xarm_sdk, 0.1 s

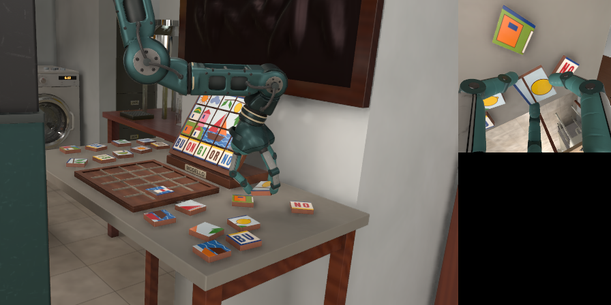R 411 -113 872, 31 -12 -94, 77 -55 33, 55, tips 0 -37 152, 29 16 151, -32 18 152. Base. Camera -206 -912 1195, 52 82 -24, 85 -52 6
arm.set_servo_cartesian([410.5, -112.7, 871.7, 160.9, -4.4, 55.7])
arm.set_gripper_position(315)
arm.move_thumb(0.0, -37.2, 152.1)
arm.move_index(28.5, 16.5, 151.0)
arm.move_middle(-31.9, 18.4, 151.8)
base.move(0.0, 0.0, 0.0)

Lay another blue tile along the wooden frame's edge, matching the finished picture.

arm.set_servo_cartesian([406.8, -85.8, 875.7, 157.5, -1.6, 70.4])
arm.set_gripper_position(229)
arm.move_thumb(0.0, -27.7, 149.2)
arm.move_index(20.5, 10.5, 149.0)
arm.move_middle(-19.9, 10.4, 148.8)
base.move(-0.2, 0.0, 0.0)
